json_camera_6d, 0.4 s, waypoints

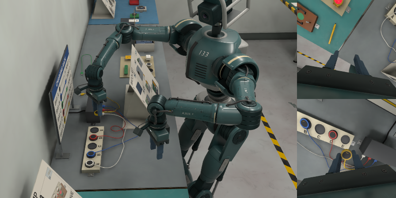R -240 57 1669, -1 84 55, -61 -44 66, 32. L 29 197 1334, -1 83 55, -39 -51 76, 48. Base. Camera 1951, 0 -83 -56
{"right": {"position": [-0.240, 0.057, 1.669], "rotation": [-0.791, 0.329, -0.517, -0.612, -0.438, 0.658], "gripper": 0.032}, "left": {"position": [0.029, 0.197, 1.334], "rotation": [-0.919, 0.210, -0.334, -0.394, -0.509, 0.765], "gripper": 0.048}, "base": [0.000, 0.000, 0.000]}

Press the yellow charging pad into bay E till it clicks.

{"right": {"position": [-0.255, 0.082, 1.675], "rotation": [-0.791, 0.329, -0.516, -0.612, -0.438, 0.658], "gripper": 0.000}, "left": {"position": [0.029, 0.197, 1.334], "rotation": [-0.920, 0.210, -0.332, -0.393, -0.510, 0.765], "gripper": 0.048}, "base": [0.000, 0.000, 0.000]}
